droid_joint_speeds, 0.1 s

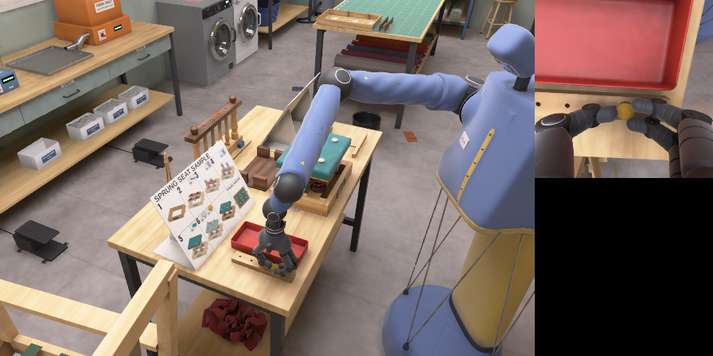R joints 104 -7 -123 68 -62 25 18, 854 198 883, 0 0 -100, -86 51 0, 15, tips 0 -20 158, 15 20 160, -15 15 159. Torso joints 678. Base. Camera 960 1204 1992, -7 -81 -58, -100 8 0

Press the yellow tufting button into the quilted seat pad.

[0.19, 0.02, -0.06, 0.11, 0.06, 0.15, 0.08, 1.00, 0.000, 0.012, -0.006, 0.000, -0.018, -0.007, 0.000, 0.000, 0.000, -0.007, 0.000, 0.000, 0.00]
